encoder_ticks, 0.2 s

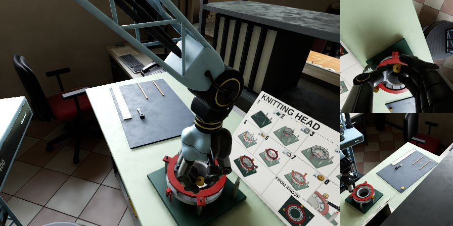R joints 50 39 43 108 -35 47 -149, 657 -192 174, 0 1 -100, -95 33 0, 19, tips 0 -20 176, 30 15 178, 0 22 179, -30 15 177. Torso joints 580. Base. Camera 476 -516 632, 23 79 -57, 96 -28 0
2622,2490,2537,3282,1645,2580,348,19,0,-20,176,30,15,178,0,22,179,-30,15,177,580,0,0,2048

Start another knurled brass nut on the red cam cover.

2628,2515,2525,3280,1618,2563,316,4,0,-17,175,30,15,178,0,15,177,-30,15,177,580,0,0,2048
